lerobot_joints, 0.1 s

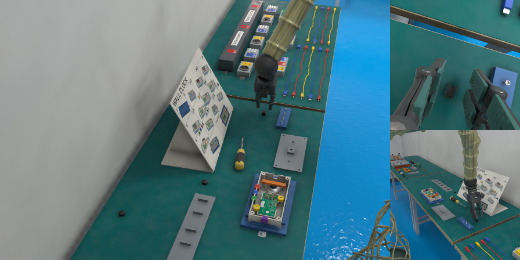R joints 111 49 19 107 -109 -54 -25, 611 -521 59, -1 -40 -92, -100 4 -1, 36. Torso joints 827. Base. Camera 480 1161 1105, 20 -79 -58, -97 -25 0
{"j1.pos": 111.1, "j2.pos": 49.3, "j3.pos": 19.2, "j4.pos": 106.9, "j5.pos": -108.9, "j6.pos": -54.5, "j7.pos": -25.2, "grip.pos": 32, "t1.pos": 826.6, "forward.pos": 0.0, "left.pos": 0.0, "turn_left.pos": 0.0}

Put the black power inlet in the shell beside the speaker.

{"j1.pos": 110.4, "j2.pos": 48.9, "j3.pos": 19.3, "j4.pos": 106.8, "j5.pos": -109.8, "j6.pos": -54.2, "j7.pos": -23.9, "grip.pos": 21, "t1.pos": 826.6, "forward.pos": -0.1, "left.pos": 0.0, "turn_left.pos": 0.0}
